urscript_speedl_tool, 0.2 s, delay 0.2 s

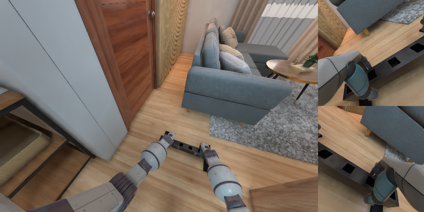R 388 1004 375, 1 100 0, 36 0 93, 69, tips 21 14 153, 30 104 154, 6 104 155. L 120 1005 476, 1 100 0, -35 0 -94, 72, tips 21 -12 153, 30 -104 155, 6 -105 154. Base. Head 20 46. Camera 1070, 0 72 69, 100 0 0

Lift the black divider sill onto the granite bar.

speedl(in_tool([-0.002, -0.003, 0.010, 0.00, 0.00, 0.00]), a=5) # right
rq_move(125) # right
set_thumb([0.000, 0.012, 0.000]) # right
set_index([0.000, -0.013, 0.000]) # right
set_middle([0.000, -0.014, 0.000]) # right
speedl(in_tool([-0.003, 0.001, 0.010, 0.00, 0.00, 0.00]), a=5) # left
rq_move(121) # left
set_thumb([0.000, -0.015, 0.000]) # left
set_index([0.000, 0.015, 0.000]) # left
set_middle([0.000, 0.015, 0.000]) # left
set_base([0.000, 0.000, 0.00])
set_head([0.00, 0.00])
